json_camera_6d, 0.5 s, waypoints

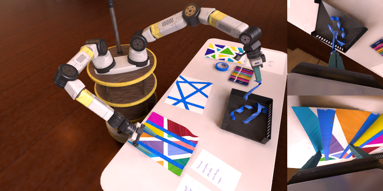R 47 285 1004, 76 59 28, 28 -69 67, 110. L 653 -98 956, 46 77 43, 29 -59 75, 1. Camera 929, -7 -71 -70
{"right": {"position": [0.047, 0.285, 1.004], "rotation": [-0.584, 0.425, 0.691, 0.285, -0.690, 0.665], "gripper": 0.110}, "left": {"position": [0.653, -0.098, 0.956], "rotation": [-0.840, 0.222, 0.495, 0.286, -0.593, 0.753], "gripper": 0.001}}

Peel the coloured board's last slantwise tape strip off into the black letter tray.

{"right": {"position": [0.045, 0.291, 1.014], "rotation": [-0.601, 0.412, 0.685, 0.287, -0.688, 0.666], "gripper": 0.110}, "left": {"position": [0.669, -0.117, 0.978], "rotation": [-0.847, 0.247, 0.470, 0.247, -0.601, 0.760], "gripper": 0.000}}
